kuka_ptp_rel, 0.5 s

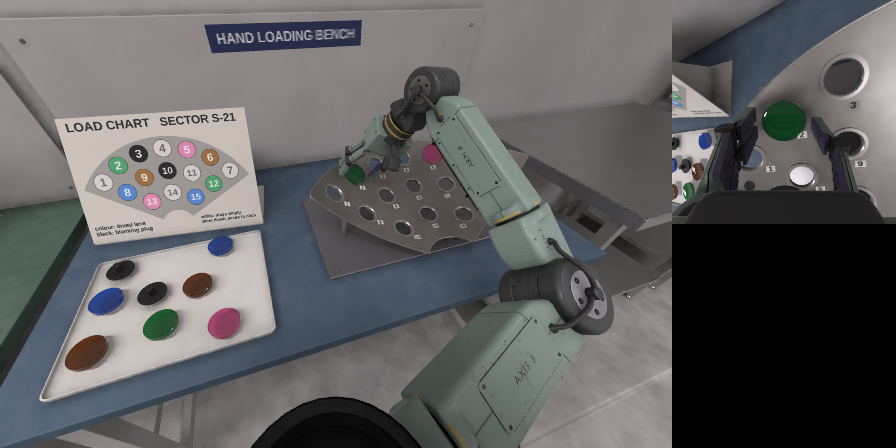R joints 59 88 -59 93 -81 89 -150, 800 -55 1005, 35 43 -83, 17 -90 -39, 69. Torso joints 599. Base. Head 0 42. Camera 240 0 1335, 74 0 -67, 0 -100 0

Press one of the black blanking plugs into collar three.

PTP_REL {A1 -1.21, A2 5.27, A3 2.85, A4 3.78, A5 4.06, A6 3.19, A7 7.15}
GRIP(36.2)
